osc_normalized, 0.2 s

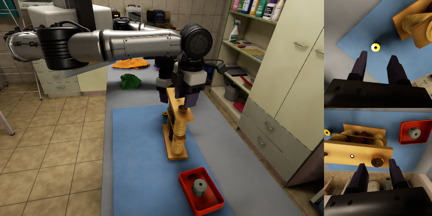R 648 -20 265, -1 0 -100, 91 -42 0, 45. L 468 133 119, 14 -1 -99, 9 -100 2, 44. Camera 878 -426 553, -50 64 -58, 76 65 5

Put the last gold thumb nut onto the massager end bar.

[0.000, 0.000, 0.000, 0.000, 0.000, 0.000, 0.05, -0.014, 0.009, -0.130, -0.010, 0.090, 0.186, 0.06]
